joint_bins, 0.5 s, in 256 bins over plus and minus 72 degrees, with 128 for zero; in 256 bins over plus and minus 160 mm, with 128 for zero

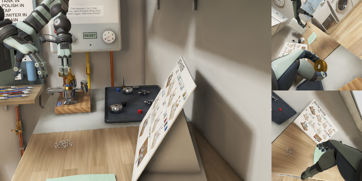R joints 157 51 61 137 73 -9 -8, 402 -212 248, 0 0 -100, 100 0 0, 81, tips 13 -10 103, 18 89 104, 3 90 105, -11 90 102. L joints 151 43 49 138 30 -11 -50, 359 76 192, 0 1 -100, -50 87 1, 36, tips 13 -14 105, 20 -63 105, 5 -64 105, -9 -36 47. Torso joints 766. Base. Camera 940 -1002 433, -25 93 -26, 97 25 -2

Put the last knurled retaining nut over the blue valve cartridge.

128 129 128 128 128 128 127 255 128 128 128 128 128 128 128 128 128 128 128 128 128 127 128 128 128 128 129 69 128 128 128 128 128 128 128 128 128 128 128 128 128 124 131 150
